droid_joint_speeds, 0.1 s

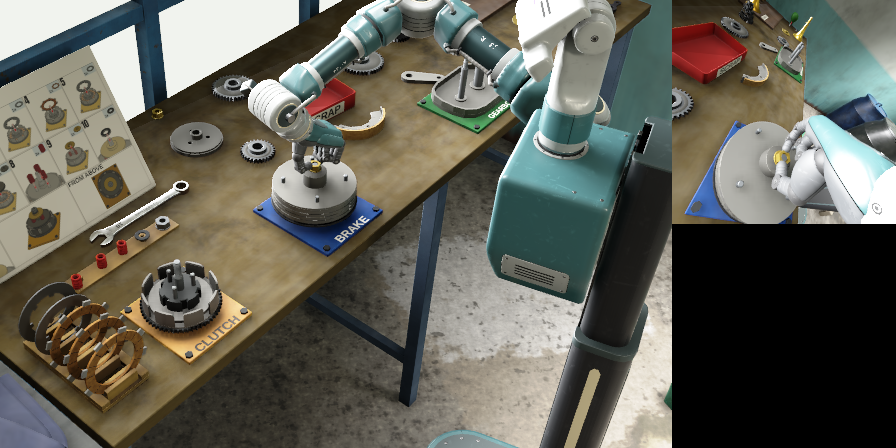R joints 109 19 -118 90 -72 107 -1, 496 -99 957, 0 0 -100, -43 -90 0, 6, tips 18 31 107, 19 61 109, 7 44 63, -10 42 56, -22 41 51. Torso joints 663. Base. Camera -76 1145 2044, 29 -69 -67, -91 -42 3

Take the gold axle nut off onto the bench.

[0.16, 0.20, -0.03, 0.78, -1.00, -0.36, -1.27, 1.00, 0.000, 0.000, 0.000, 0.000, 0.000, 0.000, 0.000, 0.000, 0.000, 0.000, 0.000, 0.000, 0.000, 0.000, 0.000, 0.001, 0.000, 0.000, 0.00]
